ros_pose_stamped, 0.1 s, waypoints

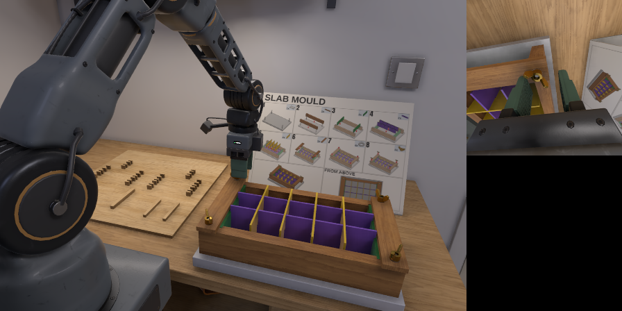R 518 -131 124, 1 0 -100, 100 2 1, 42. Base. Camera -173 -314 463, 88 26 -39, 29 -96 1
pose: {position: {x: 0.5181, y: -0.1315, z: 0.1239}, orientation: {x: 0.701, y: 0.713, z: 0.003, w: 0.002}}
gripper: {position: 0.0421}
base: {forward: 0.0000, left: 0.0000, turn_left: 0.000}

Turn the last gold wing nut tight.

pose: {position: {x: 0.5316, y: -0.0907, z: 0.1234}, orientation: {x: 0.698, y: 0.716, z: 0.003, w: 0.002}}
base: {forward: 0.0001, left: 0.0000, turn_left: 0.000}
